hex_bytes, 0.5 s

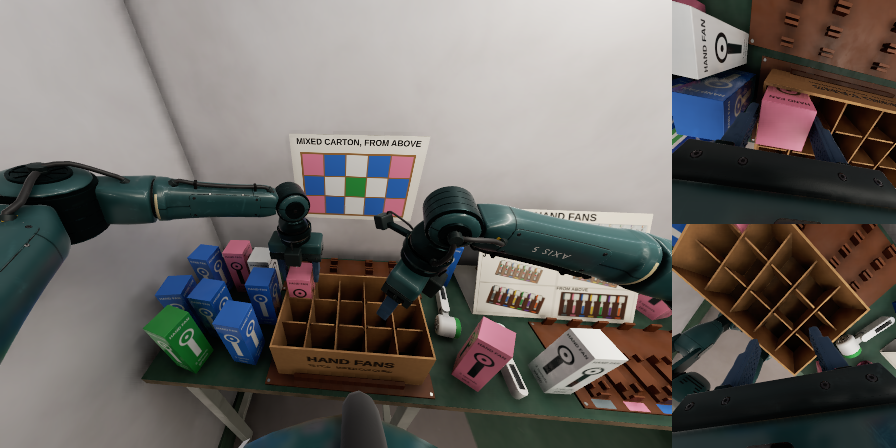R 108 362 259, -17 98 13, 62 0 79, 64. L -86 425 370, 0 100 0, 100 0 -8, 64. Base. Head 5 36. Camera 578, 0 59 81, 100 0 0

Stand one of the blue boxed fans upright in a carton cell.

8008008008008008006A07FF8017208008008006A2800800800800800
